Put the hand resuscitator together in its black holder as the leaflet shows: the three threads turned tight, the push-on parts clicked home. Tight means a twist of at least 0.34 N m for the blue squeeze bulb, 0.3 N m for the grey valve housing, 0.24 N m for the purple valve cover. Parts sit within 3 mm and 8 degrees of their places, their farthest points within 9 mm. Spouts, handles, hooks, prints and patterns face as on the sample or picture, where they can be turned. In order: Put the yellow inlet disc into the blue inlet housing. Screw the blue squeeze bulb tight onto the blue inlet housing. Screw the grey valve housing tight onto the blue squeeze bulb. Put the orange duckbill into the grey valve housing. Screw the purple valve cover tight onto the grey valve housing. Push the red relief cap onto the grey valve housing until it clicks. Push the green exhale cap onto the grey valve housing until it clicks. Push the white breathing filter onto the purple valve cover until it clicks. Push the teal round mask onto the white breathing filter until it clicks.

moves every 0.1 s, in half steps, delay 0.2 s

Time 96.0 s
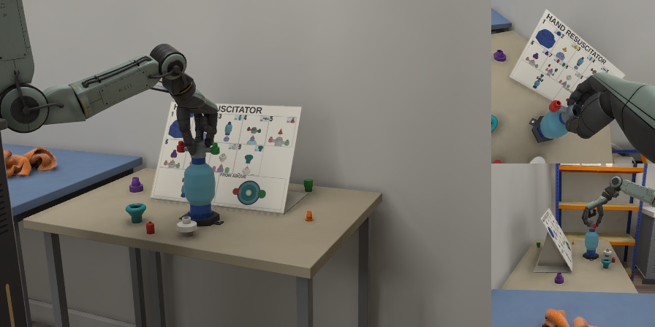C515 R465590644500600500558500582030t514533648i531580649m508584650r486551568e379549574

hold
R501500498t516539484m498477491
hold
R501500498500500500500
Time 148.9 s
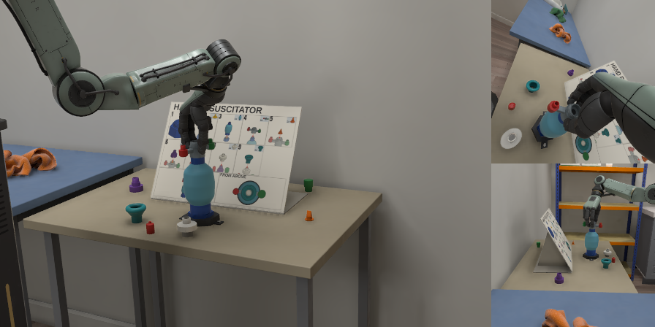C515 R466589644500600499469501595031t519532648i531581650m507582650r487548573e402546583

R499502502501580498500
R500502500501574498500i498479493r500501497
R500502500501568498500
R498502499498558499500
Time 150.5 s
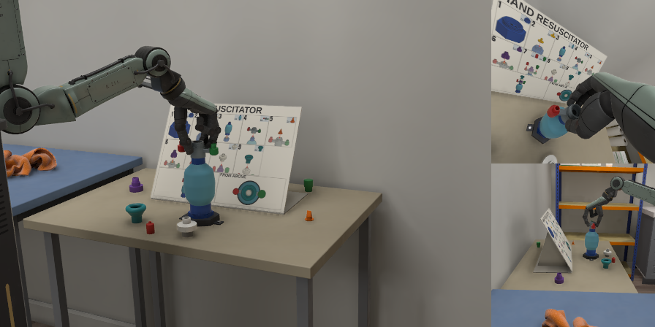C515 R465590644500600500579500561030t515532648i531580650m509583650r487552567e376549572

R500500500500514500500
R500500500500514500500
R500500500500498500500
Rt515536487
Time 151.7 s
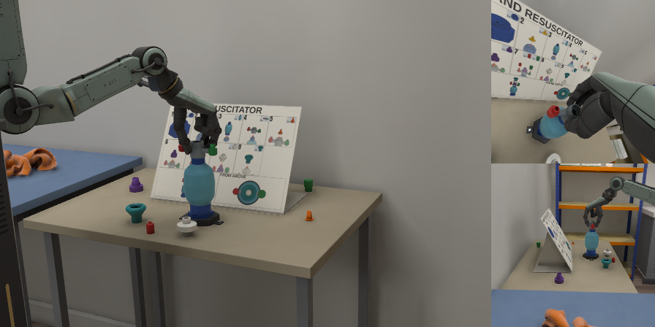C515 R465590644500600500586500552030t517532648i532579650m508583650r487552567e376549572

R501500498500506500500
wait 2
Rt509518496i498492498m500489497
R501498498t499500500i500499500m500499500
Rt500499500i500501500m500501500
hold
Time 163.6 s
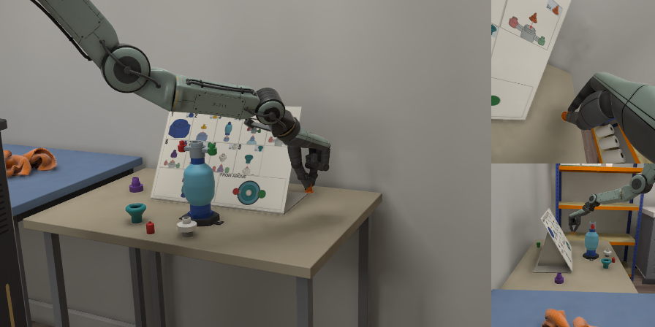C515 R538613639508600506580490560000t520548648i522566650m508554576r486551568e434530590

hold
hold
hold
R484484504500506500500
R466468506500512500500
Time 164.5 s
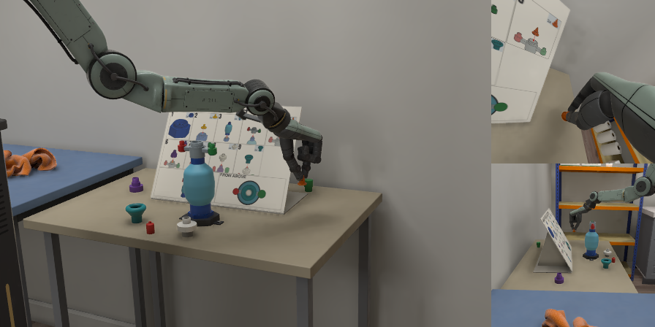C515 R530606640509599505584490553000t520548648i522566650m508554576r486551568e420538588

R428450511499524502500
R426446512499528502500
R426444512499532502500
R431446510500534500500
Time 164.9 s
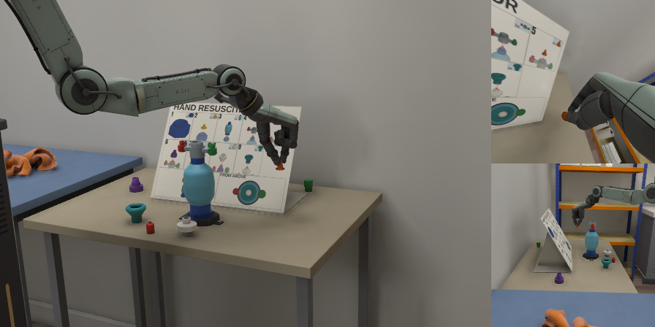C515 R513594642509600503593490535000t520548648i522566650m508554576r486551568e404544586

R438452507500536500500
R442456508499536502500
R445456507499534502500
R445458507499534502500
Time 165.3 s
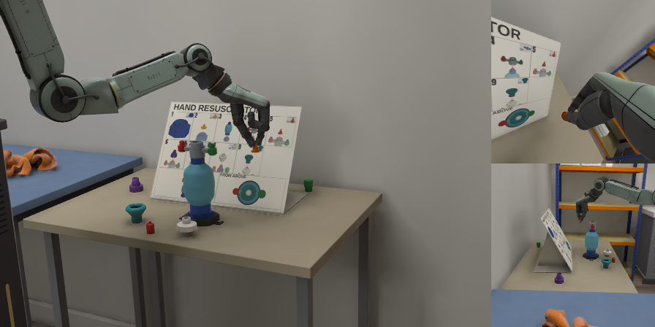C515 R500584643511599502599489513000t520548648i522566650m508554576r486551568e395546586

R445462507499536502500
R446466505498536503500
R444470504498534503500
R441476502499534502500
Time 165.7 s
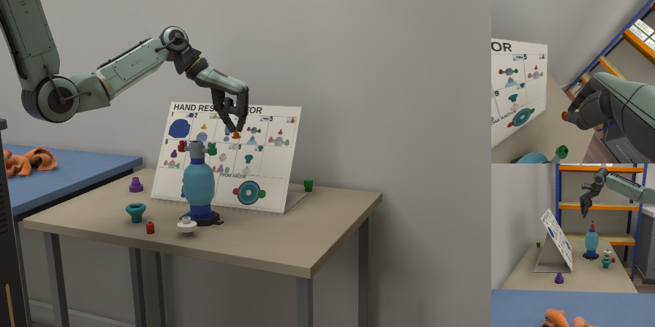C515 R486575644510599499598490483000t520548648i522566650m508554576r486551568e392547588

R436482502499536502500
R436494499499534502500
R438506498499532502500
R453518498499528502500
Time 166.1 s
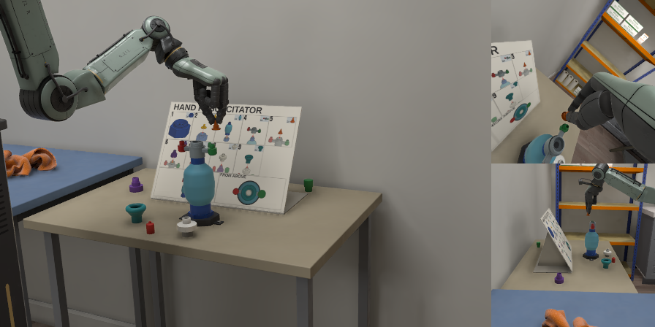C515 R475571644510599496591490460000t520548648i522566650m508554576r486551568e390547590

R469524498499522502500
R484518500500512504500
hold
R500502500
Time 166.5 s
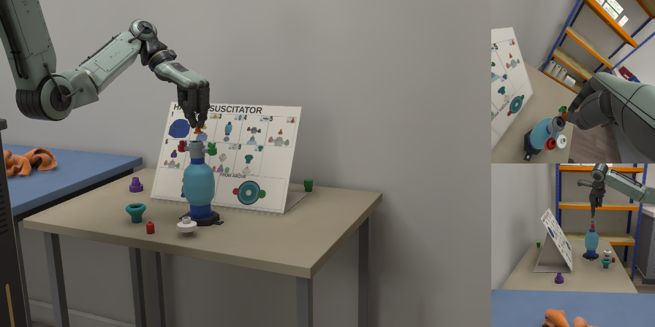C515 R465575644508600495582490444000t520548648i522566650m508554576r486551568e389547591

hold
hold
hold
hold
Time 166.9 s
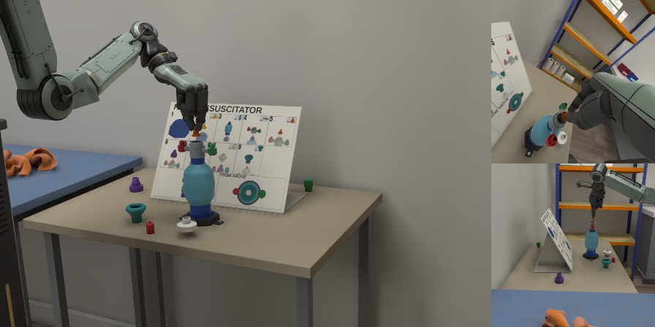C515 R465575644507600495582491444000t520548648i522566650m508554576r486551568e389547591

R500506500
R499510502499500497500
R499510502
R499510502
R499510502501500498500t501507498i502491497
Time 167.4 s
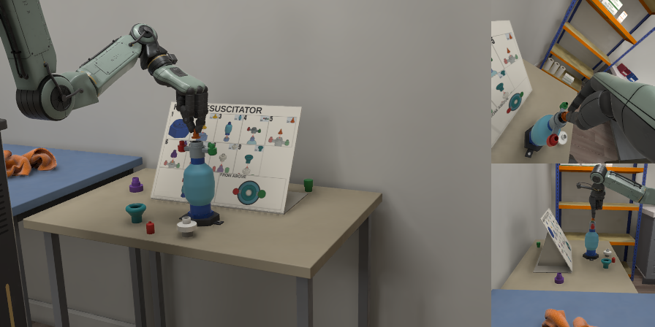C515 R465577644508599494582490444000t520548648i522566650m508554576r486551568e389547591

R500510500
R500510500
R500510500
R500508500
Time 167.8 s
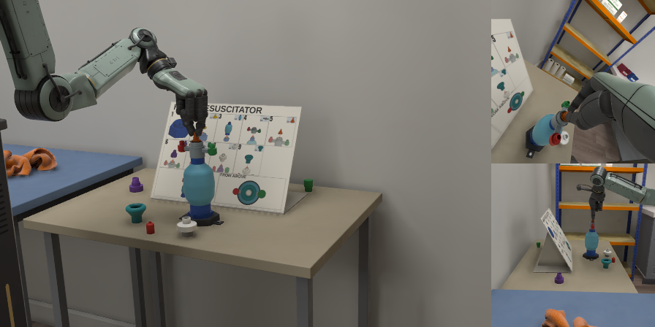C515 R465579644509599495582489444000t520548648i523565650m508554576r486551568e388547590

R500508500
R500510500
R500510500
Rt501509498
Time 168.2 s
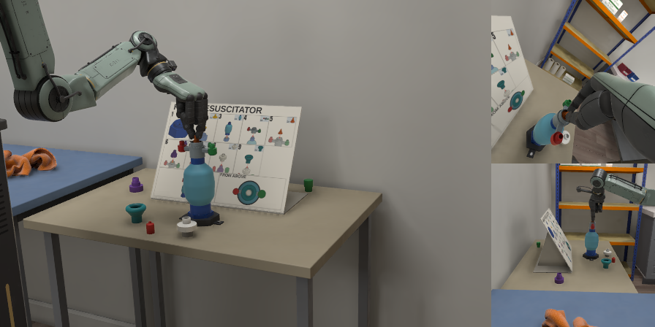C515 R465581644509599495582489444000t520548648i523565650m508554576r486551568e388547590

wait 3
Rt501504498i501495498
Rt500501500i500499500
Rt500499500i500501500
Rt500499500
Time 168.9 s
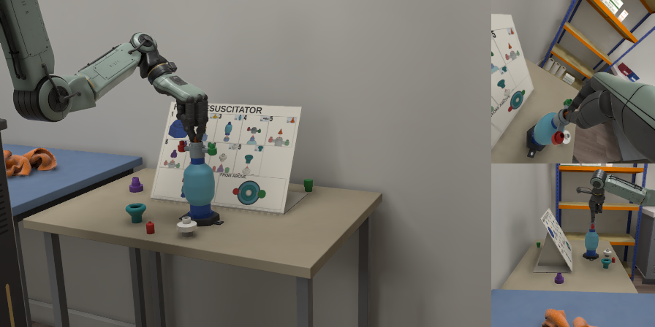C515 R465582644509599495582489444000t520548648i523566650m508554576r486551568e388547590

Rt500499500i500501500
Rt500498500
Rt500496500i500502499
Ri500502499
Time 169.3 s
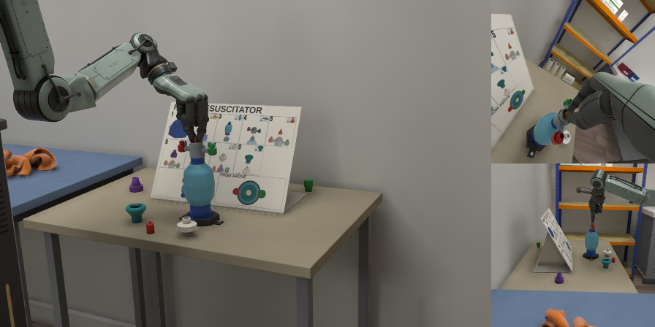C515 R465582644509599495582489444000t520547648i523568650m508554576r486551568e388547590

Rt500496500
Ri500500501
R500500500t500494501i499502501m500499503r500499503
R500498500t500493501m500500505r500498507
R500494500t500491501i499504500m500499504r500497508
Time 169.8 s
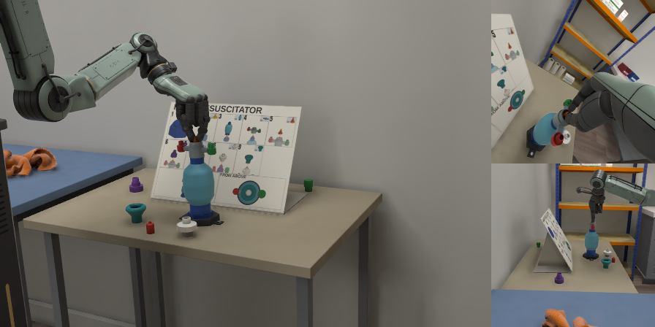C515 R465582644509599495582489444000t520543648i523570650m508554576r486551568e388547590

R500490500t500490500i499505500m500499508r500499506
R500486500t500497500i499502500m500499507r500500505
R500482500t500499500i499504500m500501505r500500503
R500480500t500501500m500500503
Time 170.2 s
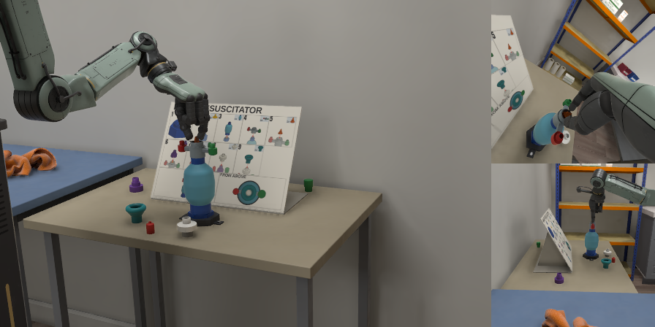C515 R465580644509599495582489444010t519534649i521574650m508552584r486549577e388547590

R500482500t500497500i499506500m500500503r500500501
R500486500t500494500i499508500
Rt500493500i499508500
hold
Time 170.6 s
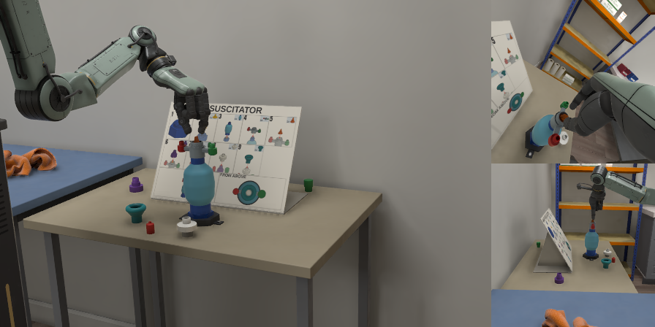C515 R465576644509599495582489444014t519533649i520579650m508553589r486549579e389547591

hold
hold
Rt500499500i500502500m500500501
Rt500491501i501511501m499502508
Rt500478502i502523502m498514538
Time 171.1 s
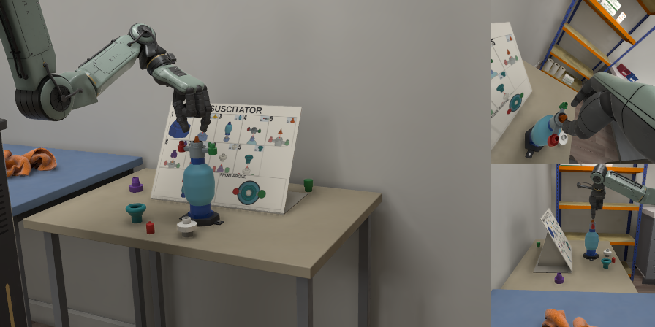C515 R465576644509599495582489444023t519527649i520586650m508553590r486549579e389547591

Rt500470501i505531500m498545555
Rt501471498i508524499m500561548
Rt500481497i508516497m502556522
Ri506508498m502532503
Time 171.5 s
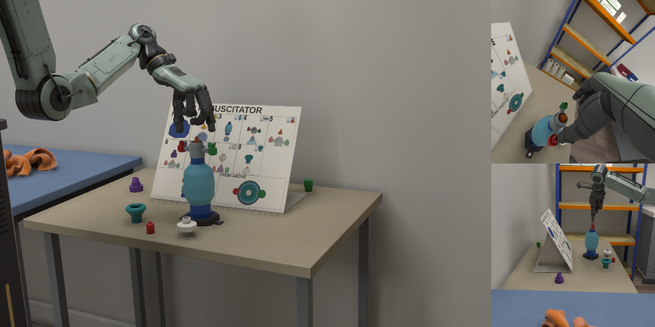C515 R465576644509599495582489444089t519496650i525618651m506593646r486549579e389547591

Rt500496499m501514499
hold
hold
R490486517500482500500t500508501i500497501m500496500
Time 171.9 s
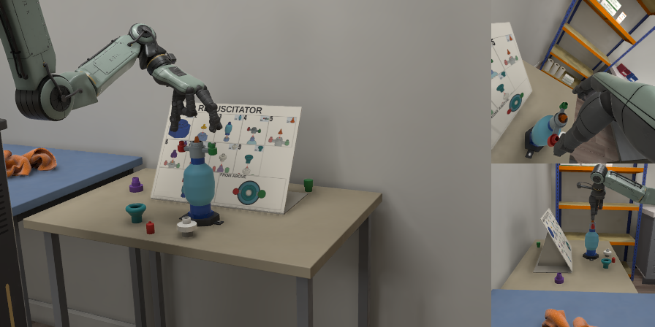C515 R465576644509599495582489444115t520487647i531626649m508625650r486549579e389547591

R477474535500464500500t500511501i500493501m500493500
R463484550499454502500t500512501i500490501m500490500
R453502563501450503500t500510500i500490500m500489500
R444514571501446503500t500510500i500491500m500489500
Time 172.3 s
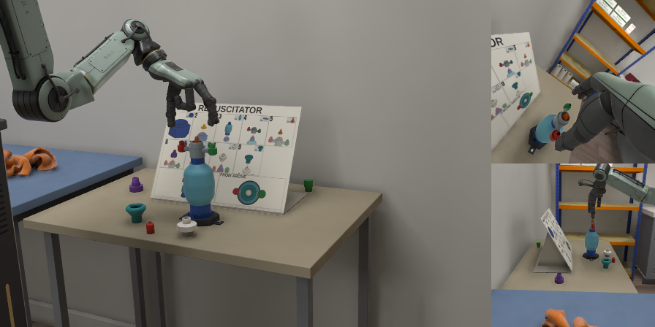C515 R460572651510599496593490464101t520498649i531618651m508618650r486549579e386547589

R439524576502444504500t500510500i500490500m500489500
R436532574502444504500t500511500i500490500m500489500
R432538571501442503500t500511500i500490500m500489500
R430542568500440504500t500509500i500490500m500489500
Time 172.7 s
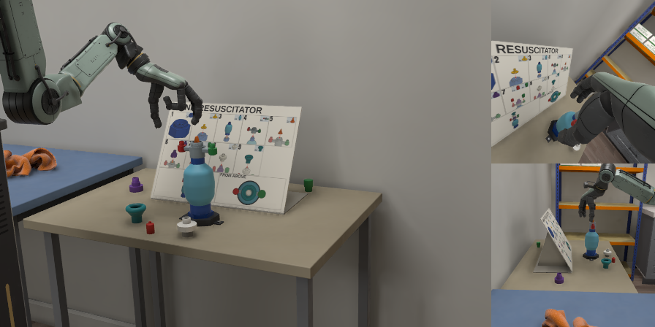C515 R447577667508600500600492505075t520510649i531605650m508604650r486549579e382548585

R429546565501438505500t500502500i500496500m500495500
R430550563501438505500t500501500i500496500m500497500
R431552562501438503500t500499500i500499500
R436554562501438503500t500504499i500497499m500497499r500500499
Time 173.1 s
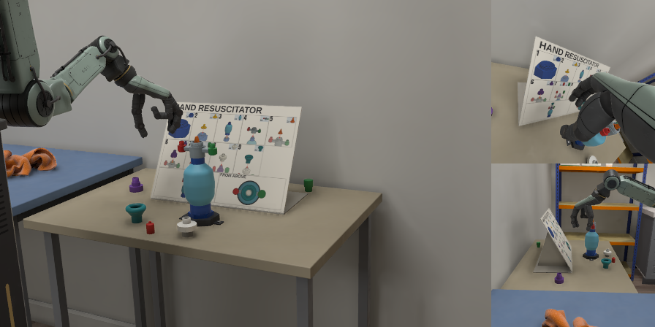C515 R432587682505600502587494549059t520517649i531597650m508595650r486549579e380548582

R440556567500438504500t500501500m500499500r501500500
R449556567500440504500t500503500i500498500m500498500
R458556568500444504500t500499500m500501500r500500501
R466554570501448503500
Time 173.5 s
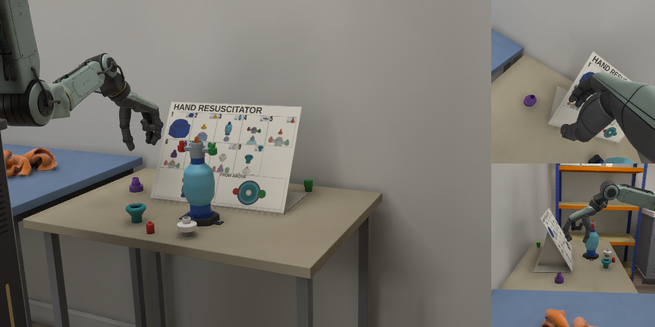C515 R418599696503600502555497583055t520519649i531594650m508593650r487549579e381548585

R472552572501448503500
R477550566499452502500
R483550560499456502500
R488550548499458502500
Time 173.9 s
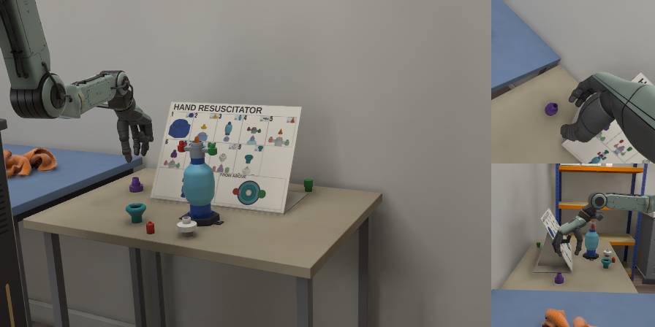C515 R412611712501600501519499598056t520519648i531593650m508594650r486549580e385545599

R493546535501464503500
R498536520501474503500
R499518506
R500504500502498501500
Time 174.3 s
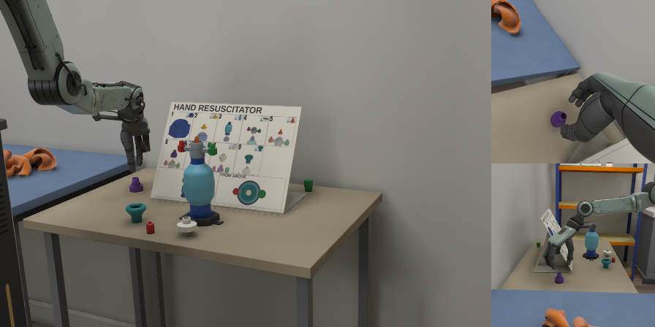C515 R409621720500600500491500600056t520519648i531593650m508594650r486549580e390541611

hold
hold
R500518500
R500538500500502500500
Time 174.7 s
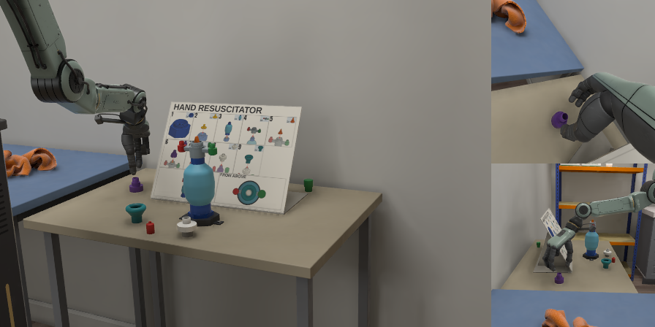C515 R409621720500600500491500600056t520519648i531593650m508594650r486549580e391540611

R500550500
R500552500
R501544498
R501534498
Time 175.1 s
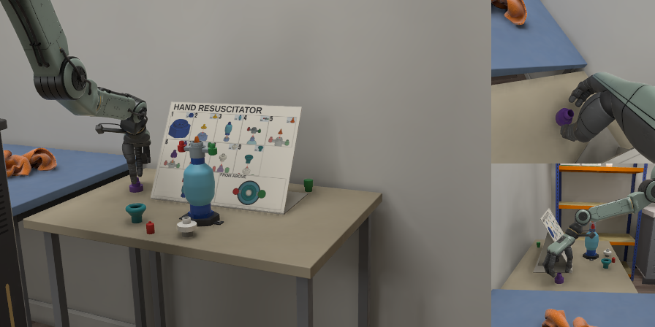C515 R409631720500600500492500600056t520519648i531593650m508594650r486549580e392538616

R500518500
hold
hold
Rt500502500i500498500m500499500
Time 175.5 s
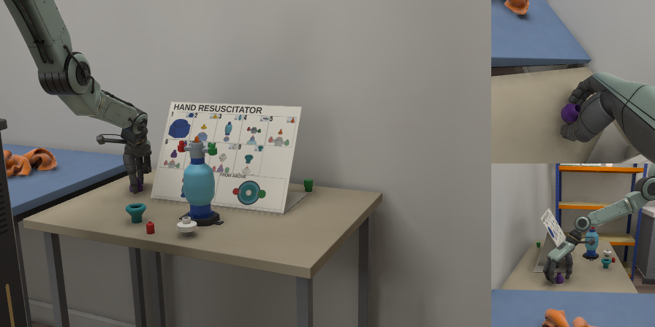C515 R409636720500600500492500600056t520519648i531593650m508594650r486549580e393537618

Rt500505500i500494500m500495500
Rt500509500i500491500m500492500
Rt499511500i500490500m500490500
Rt499510500i500494500m500489500
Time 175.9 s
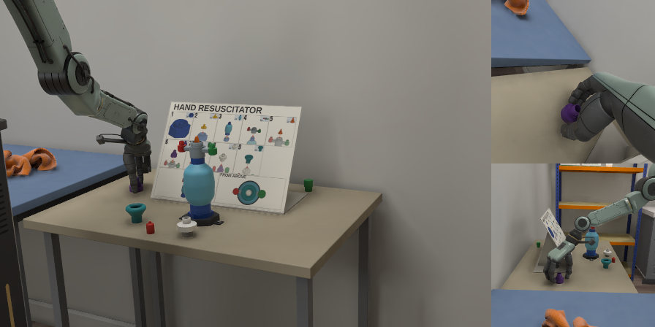C515 R409636720500600500492500600046t520523649i531588650m508589650r486549580e393537618

Rt500504500m500495500
Ri500497499m500499499r500500499
Rt502514496i499492498m500495497r500500497
Rt502523494i498488497m500490496r500500496
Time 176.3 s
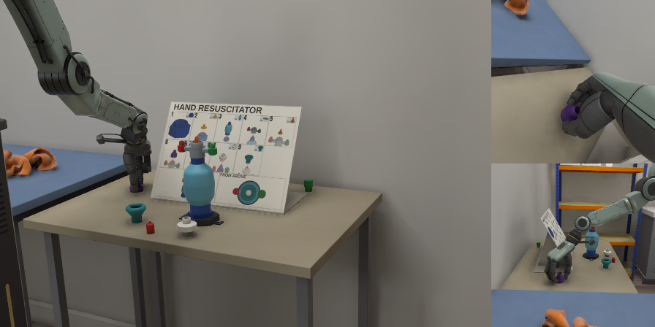C515 R409636720500600501492499600037t519527649i531583650m508584650r486549580e393537618

Rt502525493i498488497m500489496
Rt502525493i498486496m500487496r500500497
Rr500500497
Rr500500497
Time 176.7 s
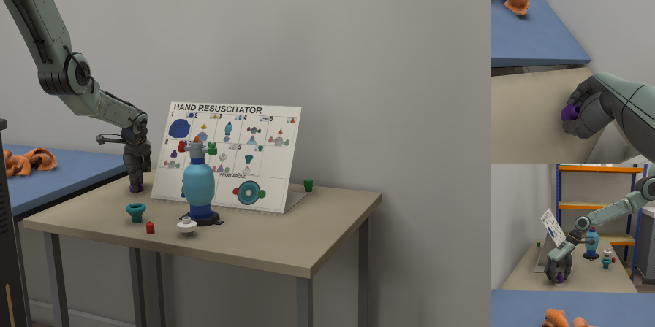C515 R409636720500600500492500600034t520529648i531582650m508583649r486549576e393537618

Rr500501497
Ri499487497r500501497
R500496500
R501480498r500501497
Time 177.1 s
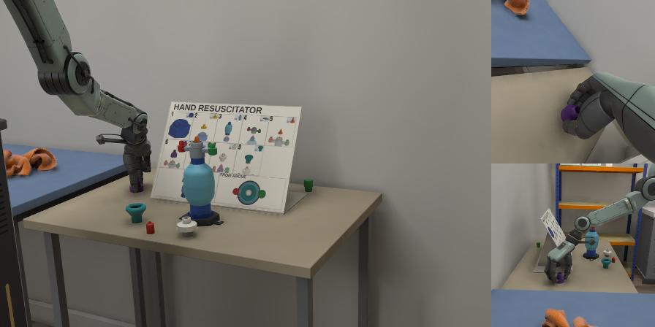C515 R409636720500600500492500600034t520529648i531581650m508583649r486550571e393537618

R501462494500498500500
R506448478500492500500
R511440462500486500500m499488496r500501498
R518440450499484502500
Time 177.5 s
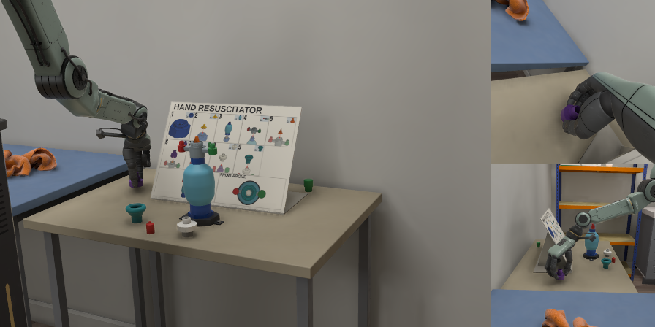C515 R410626716500600501487499599034t520529648i531581650m508583649r486551569e391540612

R521442445499482502500
R523446442497482501500
R526448441497482501500
R531446439500484500500
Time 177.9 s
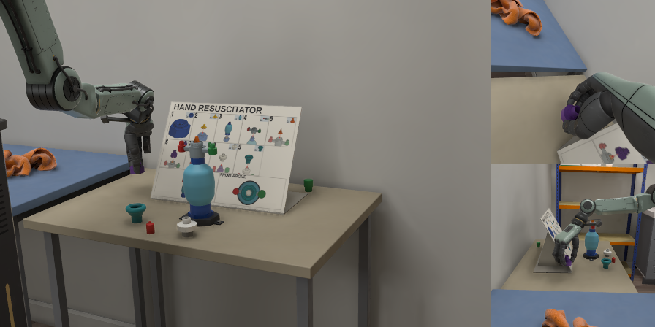C515 R415613704500600501475500597034t520529648i531581650m508583649r486552567e390544600

R538442436499486502500
R545442436497488501500
R549442436497492501500
R551442437497494501500
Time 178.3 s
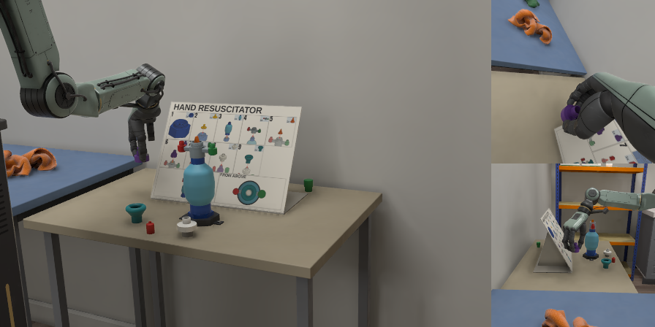C515 R424601690500600501465499594034t520529648i531581650m508583649r486551567e390546593

R553442438497496501500
R557444439497496501500
R560446438
R562450439
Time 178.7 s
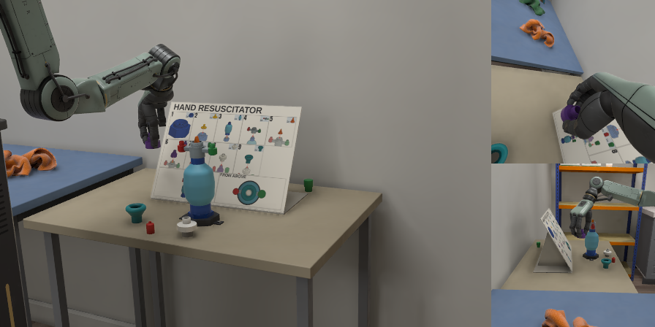C515 R434589678500600501463499593034t520529648i531581650m508583649r486551567e393546589

R560452438
R559456440
R555462442
R554466444
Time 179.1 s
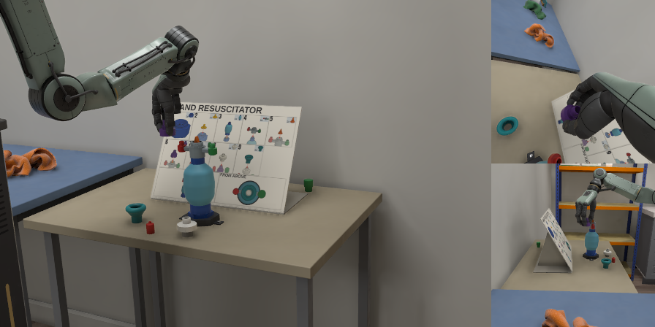C515 R448577663500600501462499593034t520529648i531581650m508583649r486551567e398546588

R555470442498498499500
R555476442498496499500
R553486441497496501500
R544502454499496502500
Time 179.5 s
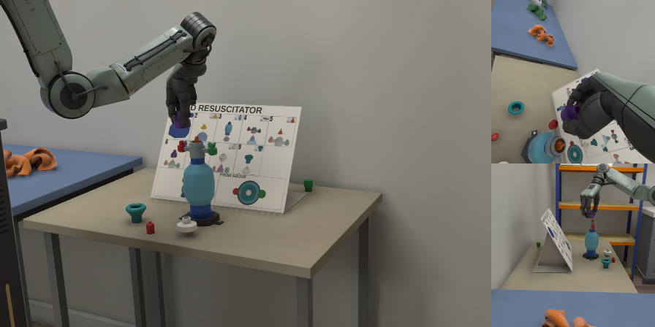C515 R460572650500600501461500592034t520529648i531581650m508583649r486551567e404544587

R528520468500494500500
R515522483
hold
hold
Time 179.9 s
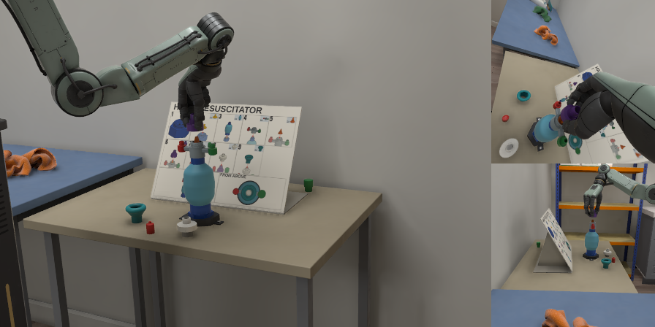C515 R466575644500600501458499591034t520529648i531581650m508583649r486551567e408543586

hold
hold
hold
R500504500
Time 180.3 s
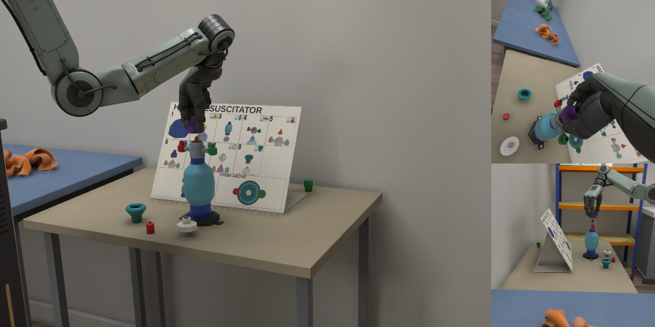C515 R465575644500600501458500591034t520529648i531581650m508583649r486551567e408543586

R500510500
R500512500499500502500
R500510500
R499510502
